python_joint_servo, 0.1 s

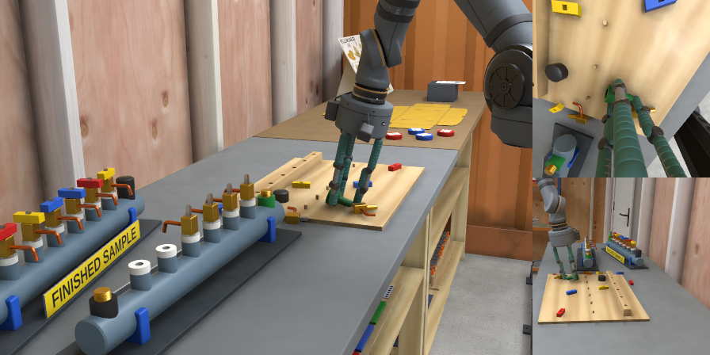R joints 39 1 36 113 15 27 -38, 513 -325 32, 22 0 -97, -47 -88 -11, 40. Torso joints 732. Base. Camera 179 806 397, 39 -88 -27, -92 -40 -2
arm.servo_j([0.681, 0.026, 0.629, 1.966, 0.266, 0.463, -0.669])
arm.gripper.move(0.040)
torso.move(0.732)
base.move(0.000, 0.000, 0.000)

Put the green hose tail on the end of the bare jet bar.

arm.servo_j([0.681, 0.026, 0.630, 1.965, 0.267, 0.463, -0.669])
arm.gripper.move(0.000)
